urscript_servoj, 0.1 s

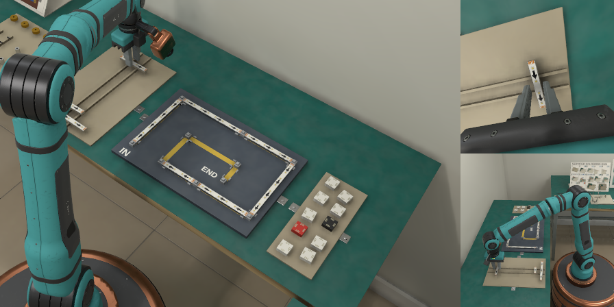R joints -11 9 102 0 69 115, 716 123 32, 0 0 -100, 97 -24 0, 23. Camera -392 -541 1179, 60 18 -78, 36 -93 7
servoj([-0.1851, 0.1554, 1.7841, -0.0004, 1.2031, 1.9999])
rq_move(202)

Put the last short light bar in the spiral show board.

servoj([-0.1844, 0.1597, 1.7975, -0.0004, 1.1836, 1.9993])
